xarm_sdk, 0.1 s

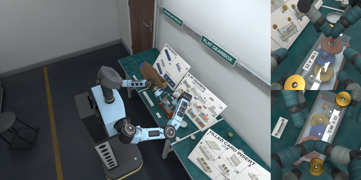R 543 -53 102, -17 38 -91, 91 41 0, 0, tips 19 -6 127, 19 4 125, -19 18 131, -19 -16 130. L 535 18 88, 38 -76 -53, -90 -44 0, 75, tips 19 45 131, 19 -46 131, -19 -41 132, -19 39 132. Base. Camera -24 -658 1259, 24 60 -76, 91 -42 -4
right.set_servo_cartesian([542.8, -52.6, 102.4, 179.9, -24.8, 114.0])
right.set_gripper_position(0)
right.move_thumb(18.5, -6.0, 126.5)
right.move_index(18.6, 3.9, 125.1)
right.move_middle(-18.6, 17.5, 130.8)
right.move_ring(-18.6, -16.0, 130.2)
left.set_servo_cartesian([534.8, 17.7, 88.3, -179.5, -58.1, -64.3])
left.set_gripper_position(571)
left.move_thumb(19.0, 45.4, 131.5)
left.move_index(18.6, -45.8, 131.2)
left.move_middle(-18.6, -40.7, 131.6)
left.move_ring(-18.6, 39.0, 132.2)
base.move(0.0, 0.0, 0.0)

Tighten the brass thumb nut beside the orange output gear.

right.set_servo_cartesian([546.0, -52.6, 102.8, 179.9, -24.8, 98.4])
right.move_thumb(18.5, 1.9, 122.1)
right.move_index(18.6, -9.1, 117.2)
right.move_middle(-18.6, -11.5, 115.3)
right.move_ring(-18.6, 11.4, 115.7)
left.set_servo_cartesian([534.0, 17.9, 87.9, -179.8, -58.1, -63.3])
left.set_gripper_position(570)
left.move_thumb(19.0, 45.6, 131.4)
left.move_index(18.6, -45.6, 131.2)
left.move_middle(-18.6, -26.4, 130.8)
left.move_ring(-18.6, 24.7, 131.0)
